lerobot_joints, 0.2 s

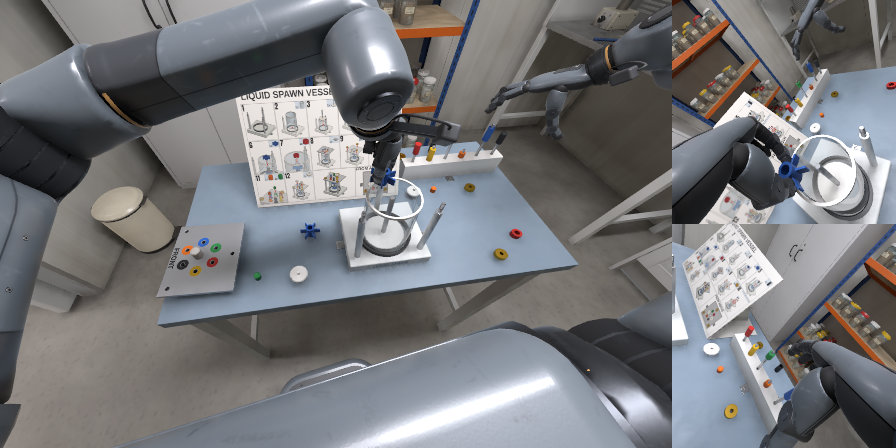R joints -50 119 21 61 -16 60 110, 517 -584 219, 0 1 -100, 91 41 0, 96, tips 17 -31 110, 31 124 111, 6 125 112, -20 124 109. L joints 96 27 -63 97 -109 78 -126, 423 -188 240, 0 0 -100, -80 60 0, 6, tips 15 -30 123, 25 -60 124, 6 -45 64, -14 -42 56. Torso joints 587. Base. Head -15 54. Camera 121 -20 532, 57 -15 -81, -26 -97 0
{"right_j1.pos": -50.4, "right_j2.pos": 118.5, "right_j3.pos": 20.5, "right_j4.pos": 60.6, "right_j5.pos": -15.8, "right_j6.pos": 59.5, "right_j7.pos": 109.7, "right_grip.pos": 100, "right_thumb_x.pos": 16.5, "right_thumb_y.pos": -30.7, "right_thumb_z.pos": 110.2, "right_index_x.pos": 31.1, "right_index_y.pos": 124.3, "right_index_z.pos": 111.4, "right_middle_x.pos": 5.6, "right_middle_y.pos": 125.5, "right_middle_z.pos": 112.2, "right_ring_x.pos": -19.8, "right_ring_y.pos": 124.5, "right_ring_z.pos": 109.0, "left_j1.pos": 96.0, "left_j2.pos": 27.5, "left_j3.pos": -62.8, "left_j4.pos": 96.7, "left_j5.pos": -109.3, "left_j6.pos": 77.6, "left_j7.pos": -126.2, "left_grip.pos": 6, "left_thumb_x.pos": 15.3, "left_thumb_y.pos": -30.0, "left_thumb_z.pos": 123.0, "left_index_x.pos": 24.7, "left_index_y.pos": -59.9, "left_index_z.pos": 124.4, "left_middle_x.pos": 5.6, "left_middle_y.pos": -44.5, "left_middle_z.pos": 63.8, "left_ring_x.pos": -13.5, "left_ring_y.pos": -42.5, "left_ring_z.pos": 56.4, "t1.pos": 586.6, "forward.pos": 0.0, "left.pos": 0.0, "turn_left.pos": 0.0, "pan.pos": -15.0, "tilt.pos": 53.6}

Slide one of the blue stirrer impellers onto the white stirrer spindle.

{"right_j1.pos": -50.1, "right_j2.pos": 118.4, "right_j3.pos": 20.6, "right_j4.pos": 60.8, "right_j5.pos": -16.3, "right_j6.pos": 59.6, "right_j7.pos": 110.1, "right_grip.pos": 100, "right_thumb_x.pos": 16.7, "right_thumb_y.pos": -30.4, "right_thumb_z.pos": 110.6, "right_index_x.pos": 30.9, "right_index_y.pos": 124.3, "right_index_z.pos": 111.3, "right_middle_x.pos": 5.6, "right_middle_y.pos": 126.2, "right_middle_z.pos": 112.5, "right_ring_x.pos": -19.7, "right_ring_y.pos": 124.2, "right_ring_z.pos": 109.0, "left_j1.pos": 97.4, "left_j2.pos": 22.3, "left_j3.pos": -64.4, "left_j4.pos": 92.8, "left_j5.pos": -111.1, "left_j6.pos": 76.8, "left_j7.pos": -124.1, "left_grip.pos": 0, "left_thumb_x.pos": 19.8, "left_thumb_y.pos": -48.8, "left_thumb_z.pos": 117.0, "left_index_x.pos": 22.7, "left_index_y.pos": -42.1, "left_index_z.pos": 116.6, "left_middle_x.pos": 5.6, "left_middle_y.pos": -44.6, "left_middle_z.pos": 63.8, "left_ring_x.pos": -13.4, "left_ring_y.pos": -42.3, "left_ring_z.pos": 56.6, "t1.pos": 586.5, "forward.pos": 0.0, "left.pos": 0.0, "turn_left.pos": 0.0, "pan.pos": -15.0, "tilt.pos": 53.6}
